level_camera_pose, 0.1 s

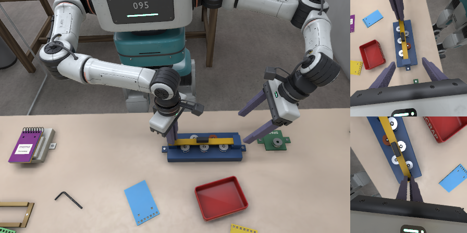R -44 653 385, 0 100 0, -51 0 -86, 9. L 188 605 395, -47 88 1, 2 0 100, 90. Base. Camera 730, -4 81 59, 100 5 0
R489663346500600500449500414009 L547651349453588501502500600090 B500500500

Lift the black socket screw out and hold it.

R489663346500600500449500414000
